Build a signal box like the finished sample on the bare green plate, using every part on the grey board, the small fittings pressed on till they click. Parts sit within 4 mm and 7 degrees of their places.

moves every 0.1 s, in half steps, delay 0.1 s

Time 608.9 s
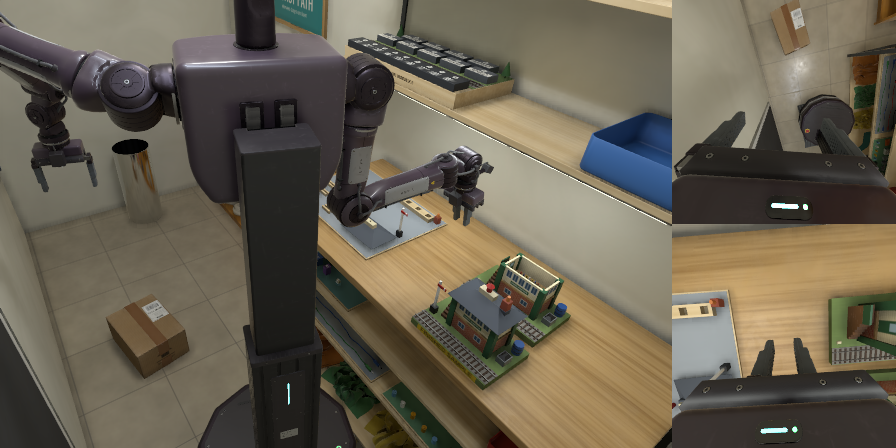C537 R597702539516598510559499419027e513659483 L326678521500600500595500530110e339561464

R421502565
R417502560503500503500
R414502554503500503500
R410500547509498498500
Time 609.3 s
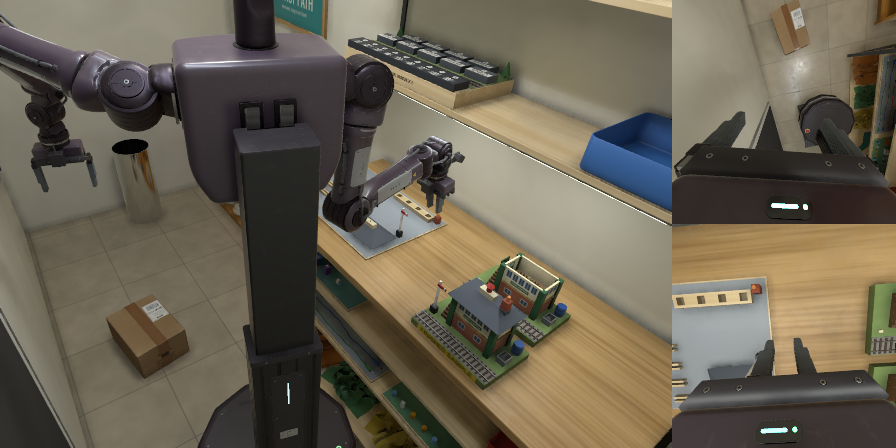C537 R580702552515598512559501419027e513658476 L326678521500600500595500530110e339561464

R408498538512498492500
R404498523512498489500
R406502510509498489500
R416516501506500492500
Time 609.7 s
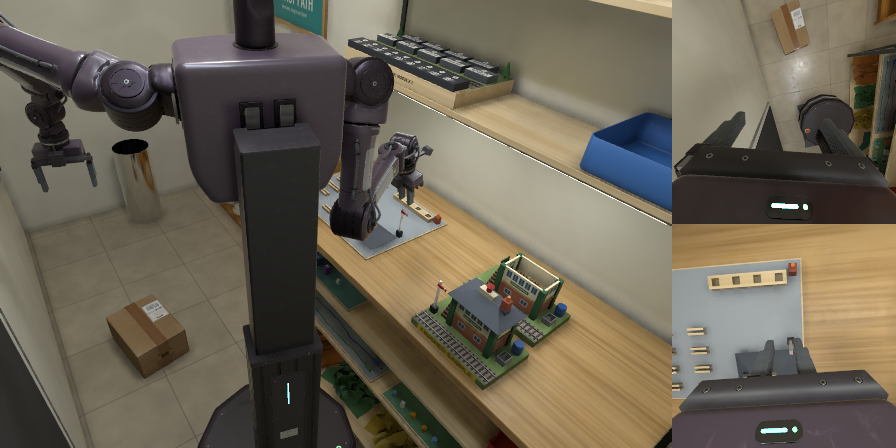C537 R559702559522596519560503420027e523654460 L326679521500600500595500530110e339561464

R431532493503500494500
R440544487500498497500
R447548486500498497500
R460540486500498497500
